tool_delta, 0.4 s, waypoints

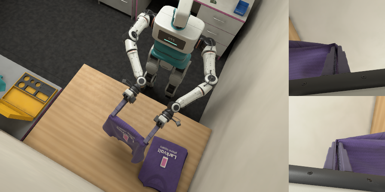R -85 1251 436, -62 21 -76, 13 98 16, 6. L 108 1251 278, -62 20 -76, -12 -98 -15, 6. Base. Camera 2456, 7 91 41, 100 -8 0

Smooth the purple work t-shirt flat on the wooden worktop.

R500500500500500500501 L500499499500500500500 B500500500
